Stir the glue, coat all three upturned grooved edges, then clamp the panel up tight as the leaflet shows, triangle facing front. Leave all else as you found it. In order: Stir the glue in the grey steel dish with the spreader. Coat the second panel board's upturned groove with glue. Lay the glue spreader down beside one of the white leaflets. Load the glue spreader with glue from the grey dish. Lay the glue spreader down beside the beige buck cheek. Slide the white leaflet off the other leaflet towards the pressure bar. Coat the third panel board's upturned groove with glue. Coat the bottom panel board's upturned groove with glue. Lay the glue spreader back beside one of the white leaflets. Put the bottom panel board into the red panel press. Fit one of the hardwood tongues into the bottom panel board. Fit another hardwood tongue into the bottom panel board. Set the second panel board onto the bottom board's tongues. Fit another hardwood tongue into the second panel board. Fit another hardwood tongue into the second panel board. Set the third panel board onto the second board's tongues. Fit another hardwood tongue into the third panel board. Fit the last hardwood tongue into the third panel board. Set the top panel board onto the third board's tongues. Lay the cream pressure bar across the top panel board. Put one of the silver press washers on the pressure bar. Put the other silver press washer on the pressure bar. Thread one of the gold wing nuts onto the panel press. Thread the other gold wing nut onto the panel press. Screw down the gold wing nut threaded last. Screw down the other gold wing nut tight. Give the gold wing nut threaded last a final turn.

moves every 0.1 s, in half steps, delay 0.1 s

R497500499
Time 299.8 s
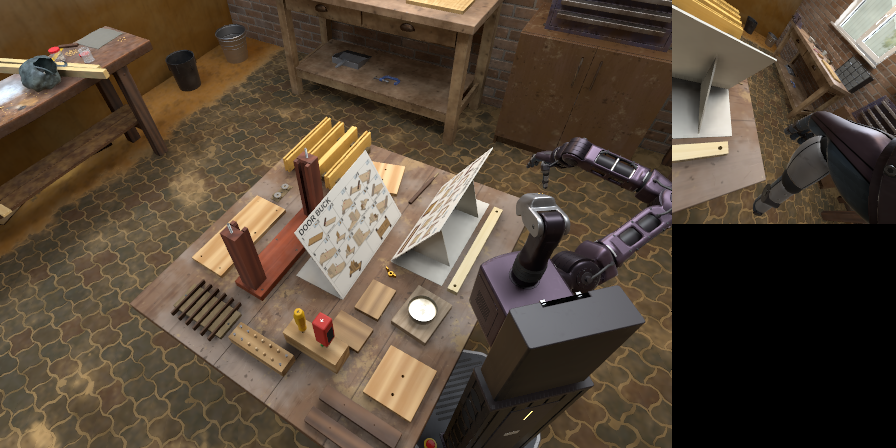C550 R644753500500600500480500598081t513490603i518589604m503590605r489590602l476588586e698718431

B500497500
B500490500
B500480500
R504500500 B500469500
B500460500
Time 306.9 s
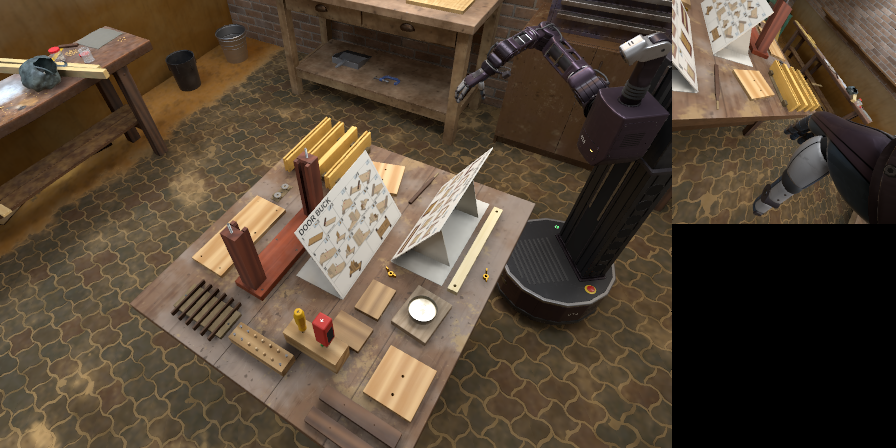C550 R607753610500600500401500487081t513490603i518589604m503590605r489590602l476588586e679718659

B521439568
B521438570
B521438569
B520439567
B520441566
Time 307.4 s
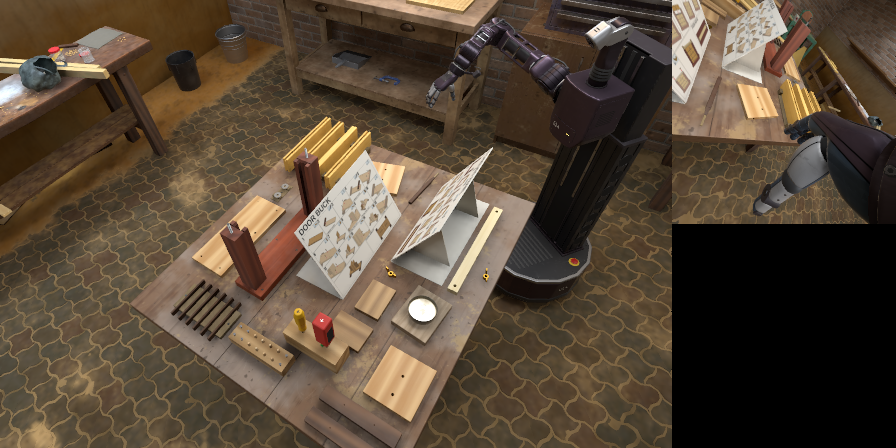C550 R582753608500600500406500465081t513490603i518589604m503590605r489590602l476588586e645718671

B518444563
B517447559
B516450555
B514455549
B512460544
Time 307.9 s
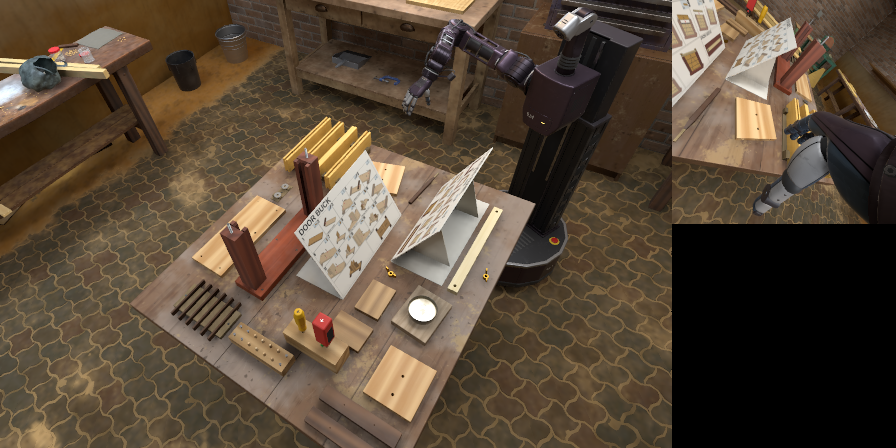C550 R557753599500600500418500443081t513490603i518589604m503590605r489590602l476588586e599718675

B511465539
B509472531
B507478524
B504484517
B502492510
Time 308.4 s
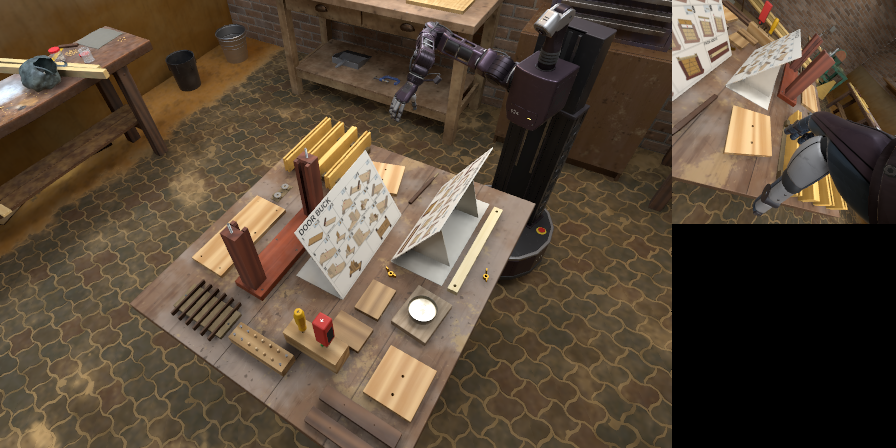C550 R547753593500600500424500435081t513490603i518589604m503590605r489590602l476588586e581718674

hold
hold
hold
hold
hold
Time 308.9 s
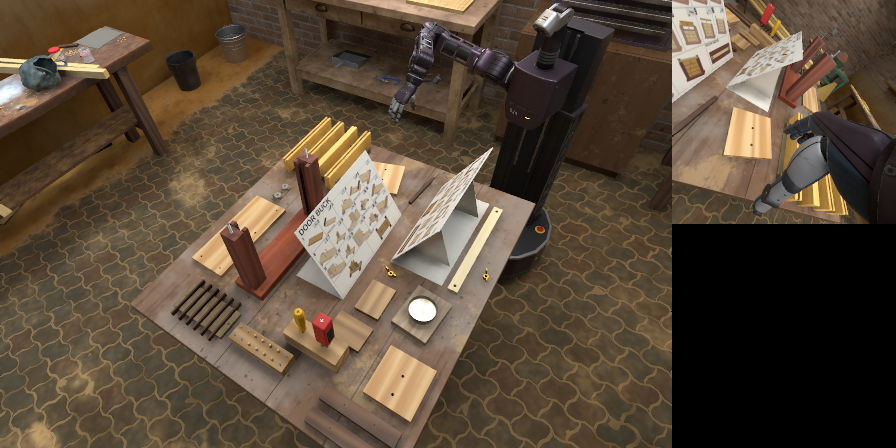C550 R546753592500600500425500434081t513490603i518589604m503590605r489590602l476588586e579718673

hold
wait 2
Rr500499500
Ri501500500r500485501l500495502
Ri502500500m501500500r501459492l503472506
Rm502500500r502447467l506450491
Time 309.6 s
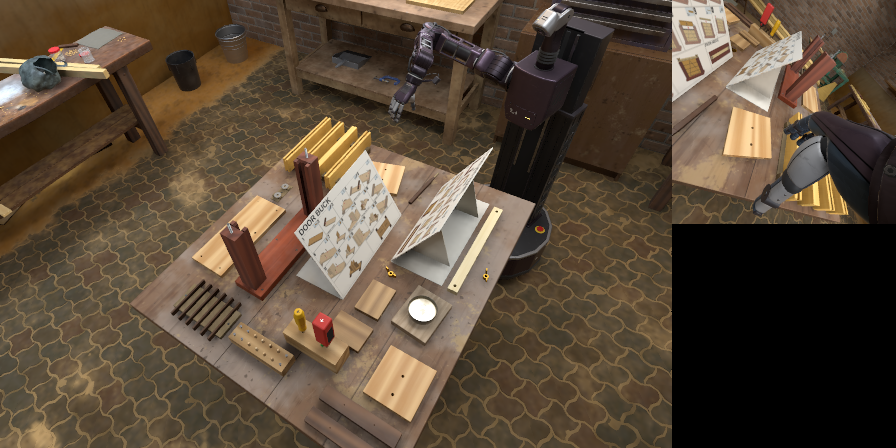C550 R546753592500600500425500434081t513490603i519589604m504590605r490572603l477579589e579718673

Rr502462457l506452467
Rr501485466l501474462
Rl501495475
Rr500499494l501501490
R503500497500498500500t500504501i500495501m500495500r500500496l501500496
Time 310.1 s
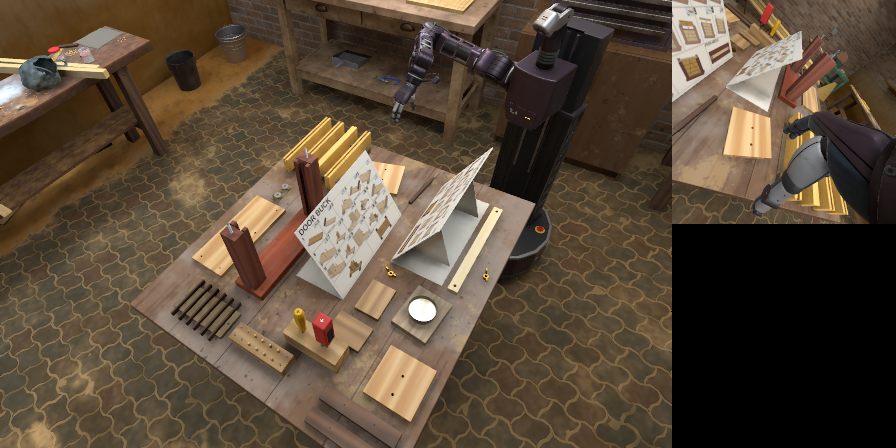C550 R546753592500600500425500434081t513489603i520589604m505590605r491534559l482533554e579718673

R508512488500486500500t500512501i500485501m500488500
R516526474500470500500t500511501m500488500
R519534467500462500500t500513500i500489500m500488500e489516489
R521536466500458500500t500511500i500489500m500488500
R519536467500458500500t500512500i500488500m500488500
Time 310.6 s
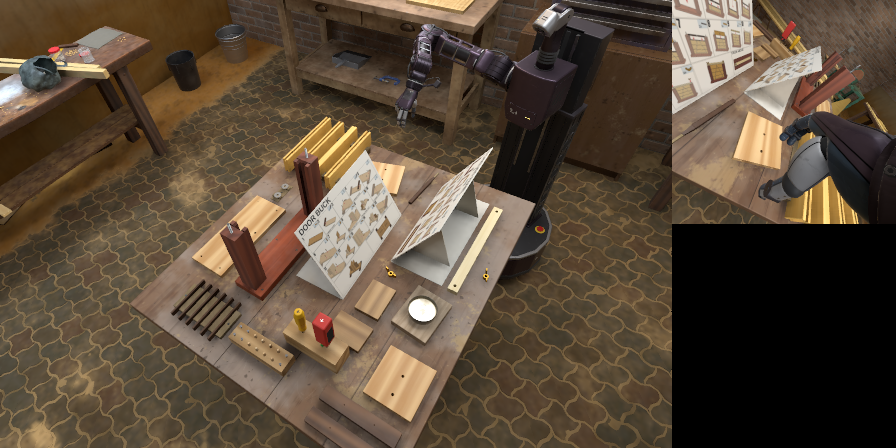C550 R549758587500600500439500421057t513504605i520573605m505575605r491534556l482532550e578720672

R521536466500458500500t500513500i500489500m500488500
R521536466500458500500t500505500i500499500m500498500
R521536466500460500500t501518497i499492499m500492498r500500498l500500498
R521536466498460501500t500503500i500498500m500496500r500500499l500500499
R520536464497458499500t500504499i500496499m500496499
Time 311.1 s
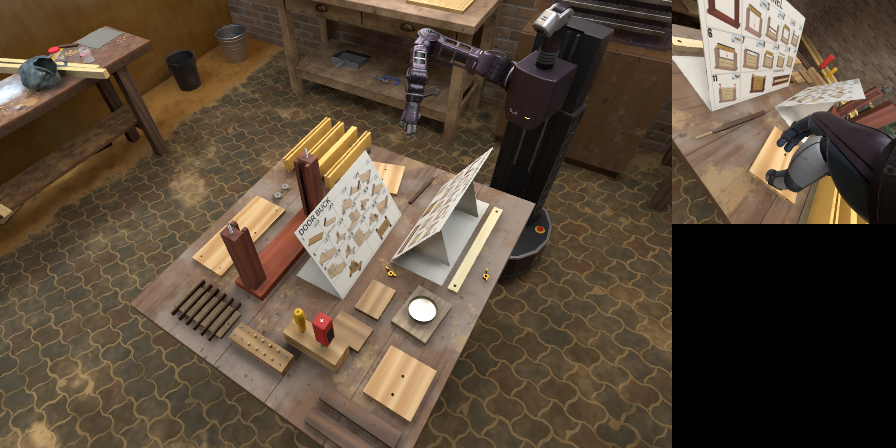C550 R554768578500600500475500403023t513523604i519559605m505560604r491533555l482533549e574722666

R521536466499458498500t499496501i501501500m500500501r500500501l500500501
R519536467500460500500
R521536466500460500500
R521534466498458501500t500499500
R521536466500458500500e484512459
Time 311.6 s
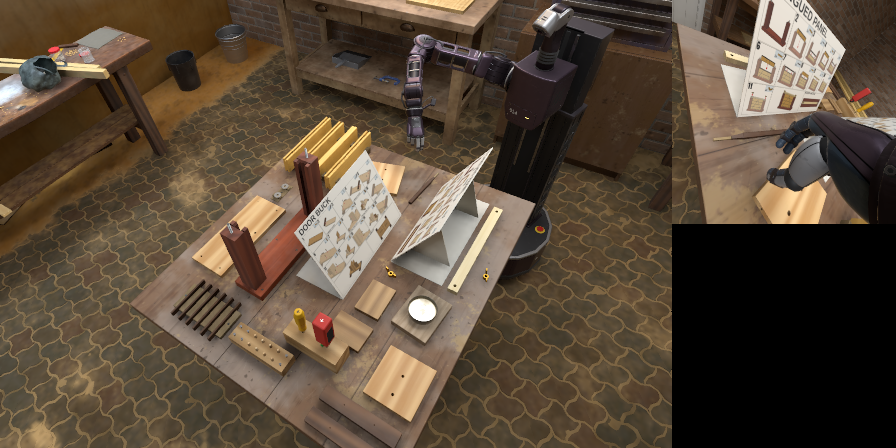C550 R559777570500600500511500401028t512520604i520559605m505560605r491533556l482533550e569724656

R519536467500458500500e484514455
R521536466500460500500e485516452
R521536466498458501500e486520450
R521536466498458501500e487522447
R519534467500460500500e488528444
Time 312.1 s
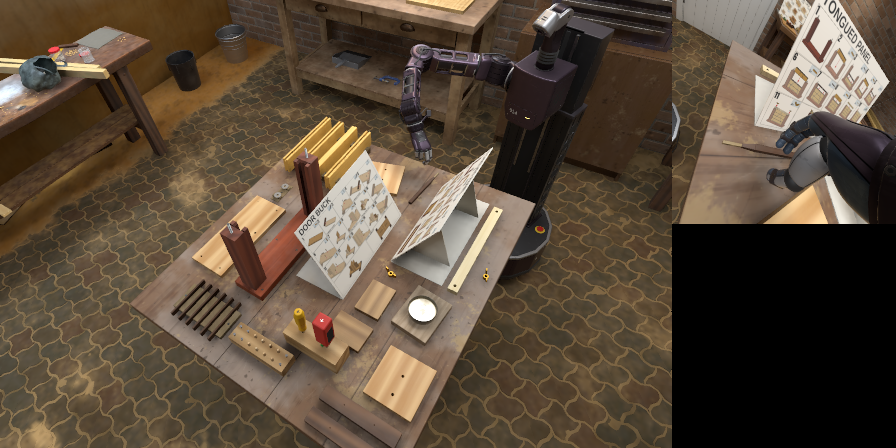C550 R563786562500600500542500409028t512519604i520559605m505560605r491533556l482533550e566727646

R521536468500460500500e491530445
R521536468501460502500
R521536466501458502500
R520534468500460500500
R514522477498472501500
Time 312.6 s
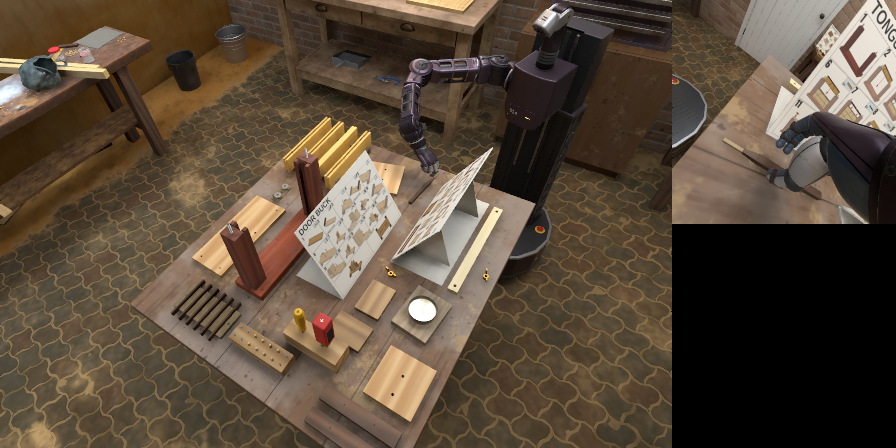C550 R568796553500600500574500432028t512519604i520559605m505560605r491533556l482533550e564736629

hold
hold
hold
hold
hold
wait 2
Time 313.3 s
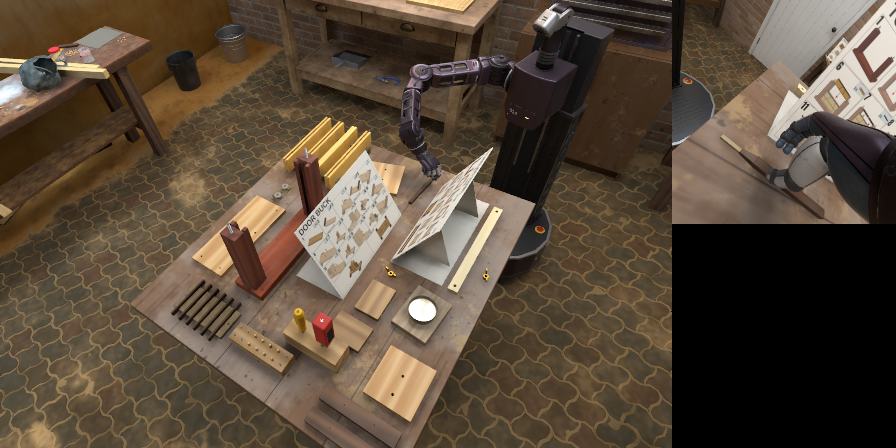C550 R569797552500600500577500436028t512519604i520559605m505560605r491533556l482533550e564737627

R501516497
R500532496
R501538497502500499500
R502532499
R502528499e501512491
R502524499e501510497
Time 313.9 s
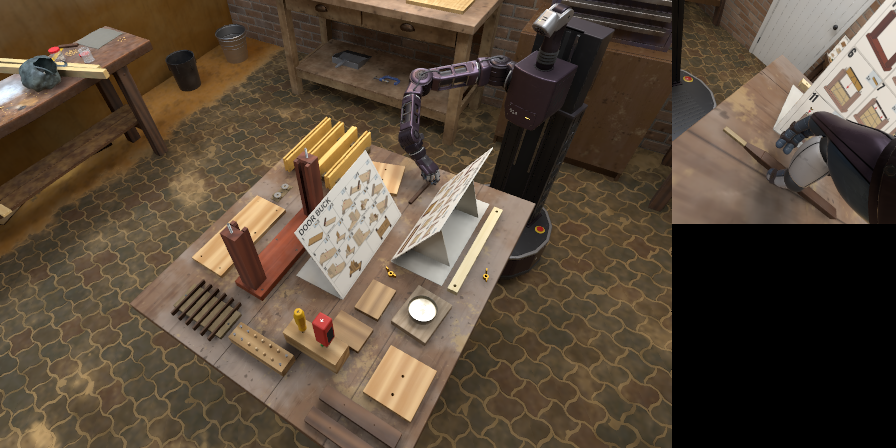C550 R568803552500600500577500436028t512519604i520559605m505560605r491533556l482533550e565741625

R502516499e501502497
Re501504502
hold
R503500501
hold
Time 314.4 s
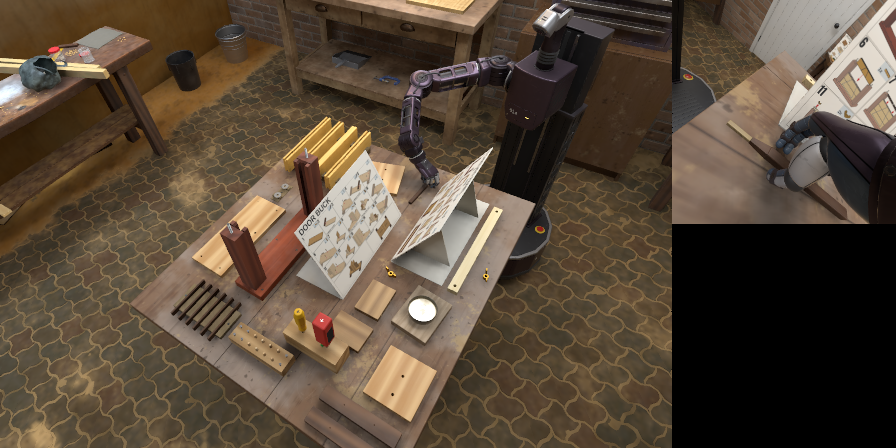C550 R568807551500600500577500436028t512519604i520559605m505560605r491533556l482533550e565742624

Rt500510500i500490500m500489500
Rt501510498i499496499m500495498r500500499l500500499
Rt503525491i498488496m500488495r500500498l501500498
Rt505536480i497481492m499482490r500500497
Rt505535479i497479492m499481491l501501498
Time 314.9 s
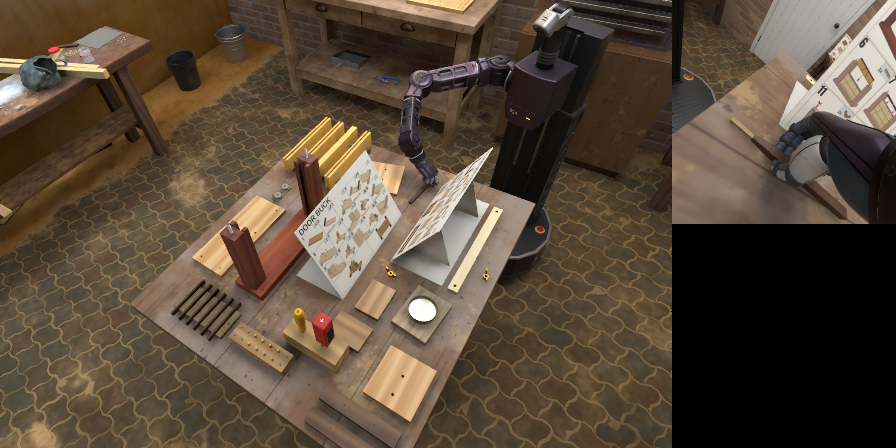C550 R568807551500600500577500436008t514531602i519553604m505552603r492533554l482533549e565742624

Rt504533481r500500498l501500498
Rt504533480r500500498
Rr500500498l500500498
Rr500500498l500500498
hold
Rt504531481i497482491m501484491r500500498l500500498
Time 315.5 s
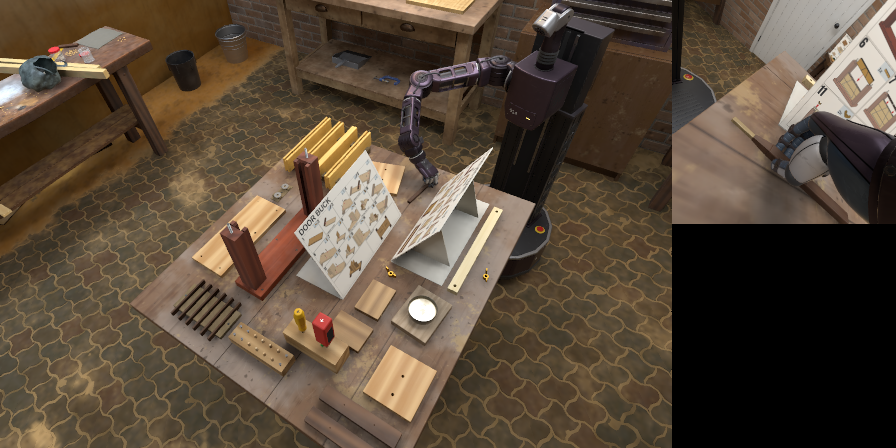C550 R568807552500600500577500436008t513531603i519552605m504551604r492533551l482533546e565742624

Rt504531482l502498503
Rm502485492r500501498
Rt502530483i504480492l502498504
Rt499528483m504489494l501499502
Rt497528484i502480492m503490494
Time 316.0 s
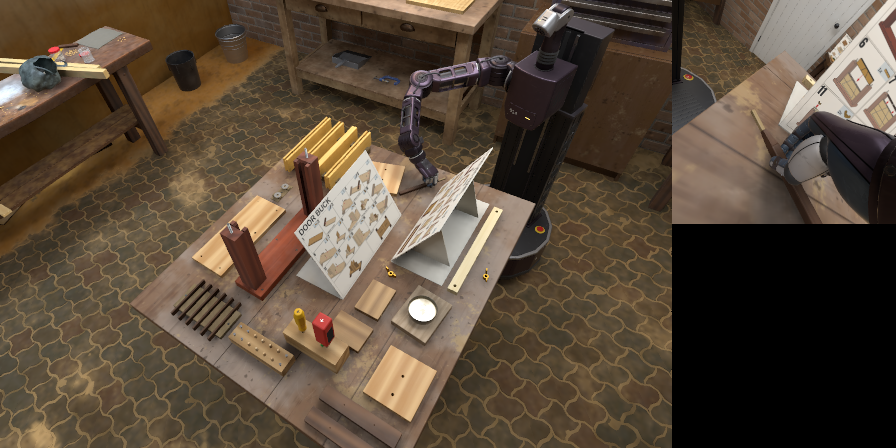C550 R568807551500600500577500436006t517532602i515554605m502548603r492534549l484531548e565742624

Rt497530483i495482492m501487493
hold
hold
hold
hold
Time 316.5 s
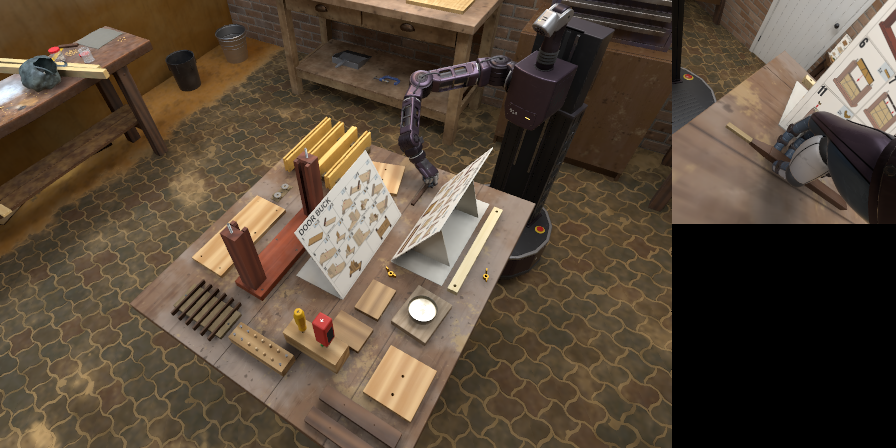C550 R568807551500600500577500436008t511530603i521550604m501551604r492534548l484530549e565742624

R502478499
R502456499
R499440498499502503500
R495434498498502505500e500460511
R484422491498506512500e501450508
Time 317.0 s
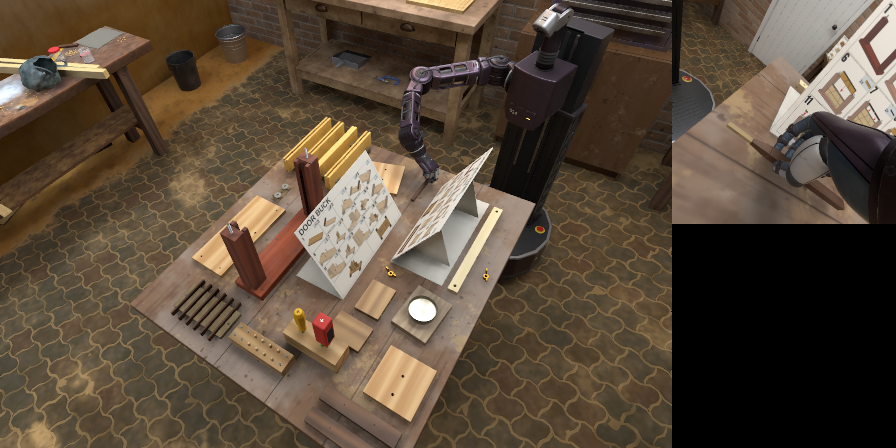C550 R567797551499600499576501436008t510530603i521550604m501551604r492534548l484530549e564737626

R471408486496510517500e503444507
R465400482494512522500e505438502
R462398481494512524500
R462396481494512524500
R462400481494510524500
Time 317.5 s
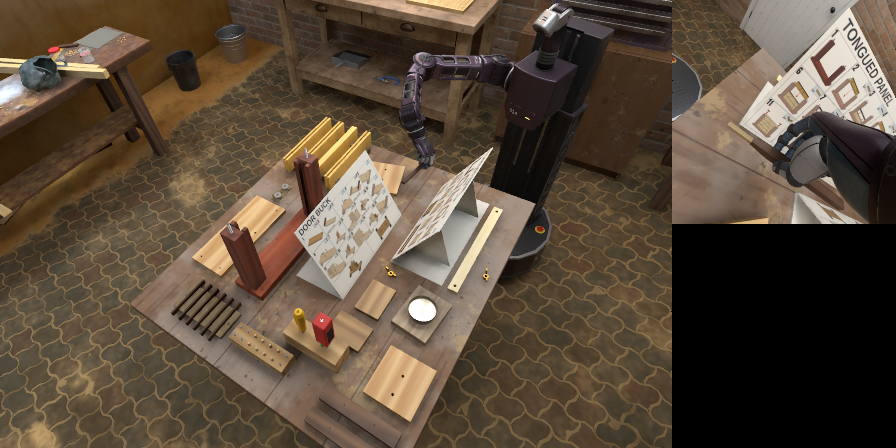C550 R559775547483598496570509429008t510530603i521550604m501551604r492534548l484530549e565725627

R462398481494510522500
R463400483494512522500e515448490
R462398481493512525500e518444486
R462398481493512525500e521448483
R462398481494512524500e523454476
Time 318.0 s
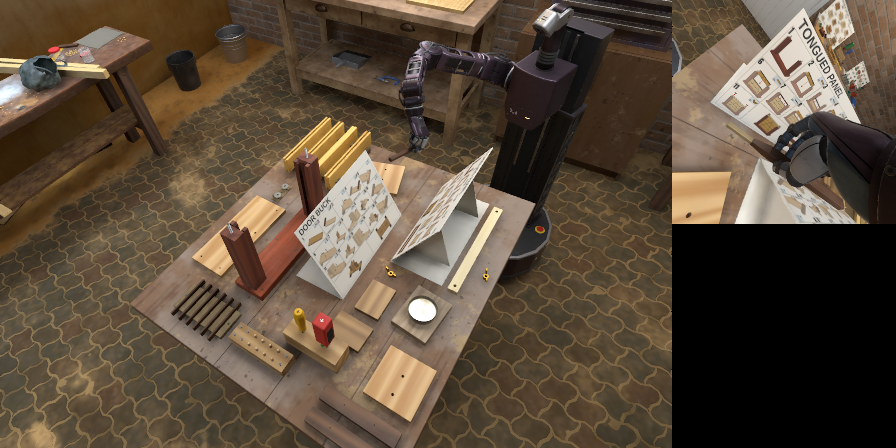C550 R547747542462592493559518421008t510530603i521550604m501551604r492534548l484530549e570710623

R463400483494512524500e522458474
R462398481494512524500e526458468
R464402480494512524500e528460463
R464400480493512525500e532462457
R467406483494510524500e532468455
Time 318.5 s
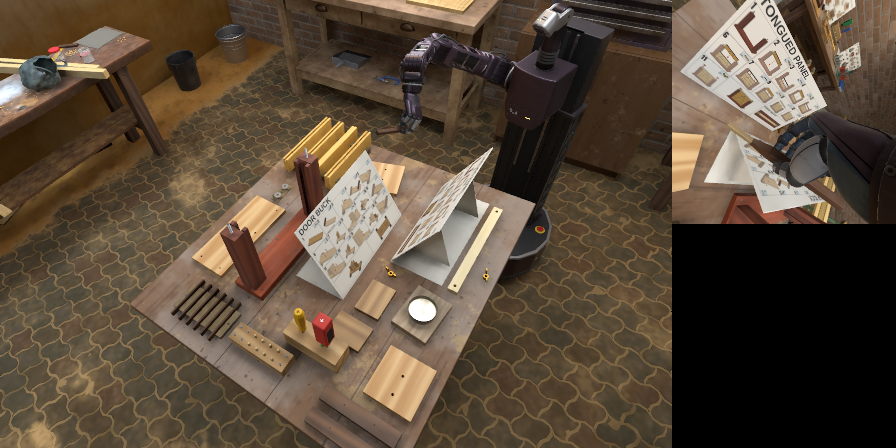C550 R537725538446584494547524415008t510530603i521550604m501551604r492534548l484530549e575702616

R478438489496508517500
R491474495
hold
hold
hold
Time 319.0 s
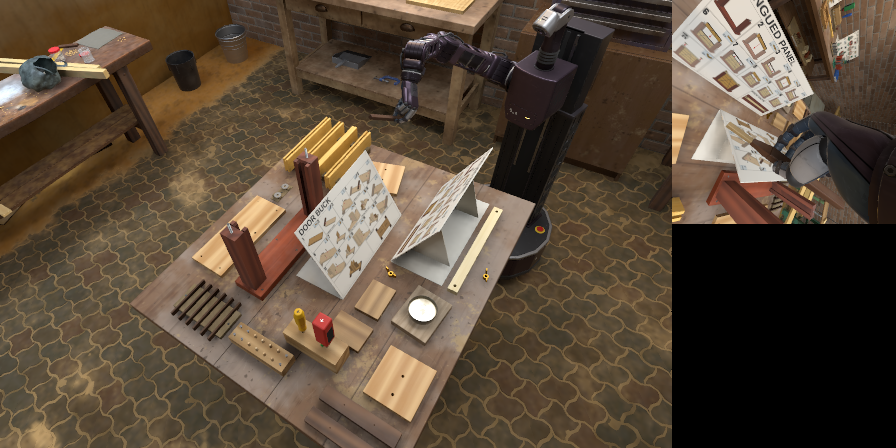C550 R533714536439579494541526413008t510530603i521550604m501551604r492534548l484530549e580697610

hold
hold
R506498500
hold
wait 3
B499505499
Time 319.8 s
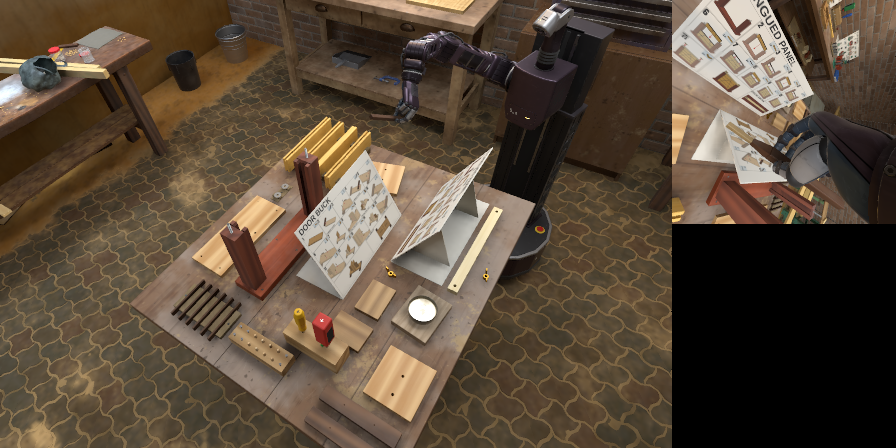C550 R533714536438579494541526413008t510530603i521550604m501551604r492534548l484530549e580697610

B497514497
B495525495
R510496494 B493534493
B492543491
B490551489
